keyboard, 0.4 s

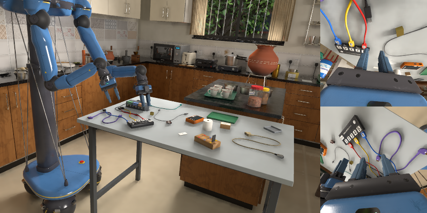R -251 417 1429, 36 93 5, -92 37 -15, 44. L -60 464 1505, 22 91 -36, 85 0 53, 31. Base. Camera 556, 2 30 95, 100 -6 0

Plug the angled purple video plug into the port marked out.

R> a86 f8 w7 k14 q24 j1
